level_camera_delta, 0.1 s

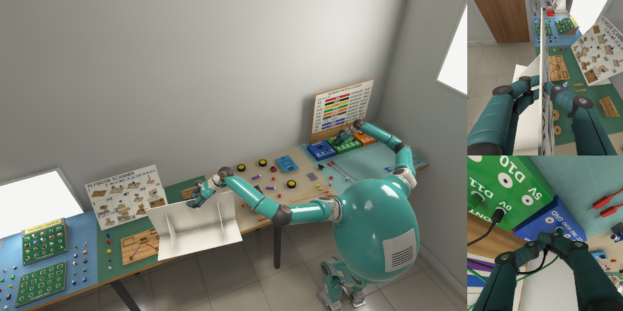R 596 1389 1652, -49 83 25, -32 10 -94, 0, tips 0 -6 143, 12 -3 142, -12 13 148. L -298 1089 927, -78 62 -12, -17 -2 99, 0, tips 0 5 145, 12 -11 145, -12 -7 145. Base. Camera 2305, -6 66 75, 100 8 0

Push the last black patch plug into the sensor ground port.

R501512497499503500500t500525484i500487492m500467481 L500499500500500500500t500474483i500522489m500527483 B500500500
